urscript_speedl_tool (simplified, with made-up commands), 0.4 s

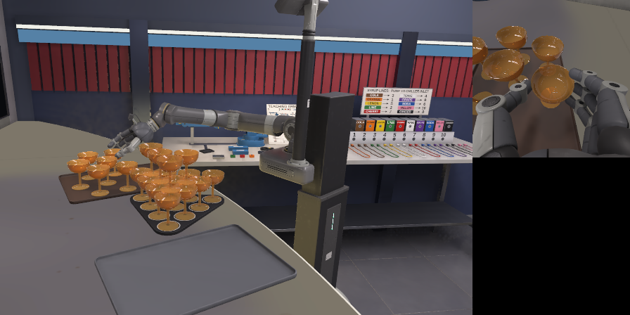R -502 468 1604, -75 57 -34, -41 0 91, 75, tips 0 -48 176, 30 41 178, 0 50 179, -30 41 178. Base. Camera 575, 1 29 96, 100 -3 0

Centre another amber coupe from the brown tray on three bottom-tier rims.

speedl(in_tool([0.038, -0.019, -0.059, -0.01, 0.01, -0.02]), a=5)
rq_move(154)
set_thumb([0.000, -0.006, 0.001])
set_index([0.000, 0.003, 0.000])
set_middle([0.000, 0.003, -0.002])
set_ring([0.000, 0.002, 0.000])
set_base([0.000, 0.000, 0.000])
